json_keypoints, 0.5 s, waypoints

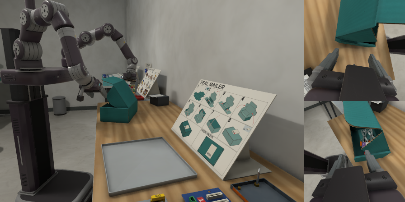R 417 -144 161, 4 79 -62, 100 0 5, 65. L 491 184 139, -1 -45 -89, -100 -1 2, 94. Base. Camera 840 -1049 355, -14 96 -22, 99 15 3
{"right": {"points": [412.6, -238.6, 235.2, 374.3, -143.9, 159.0, 459.6, -144.2, 163.6]}, "left": {"points": [493.1, 237.8, 246.4, 434.4, 183.4, 140.3, 548.3, 184.1, 138.1]}, "base": [0.0, 0.0, 0.000]}

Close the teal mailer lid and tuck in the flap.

{"right": {"points": [405.5, -219.6, 352.9, 385.6, -146.3, 243.9, 492.9, -148.5, 282.4]}, "left": {"points": [492.4, 238.7, 246.6, 433.8, 184.3, 140.5, 547.8, 185.0, 138.5]}, "base": [0.0, -0.1, 0.000]}
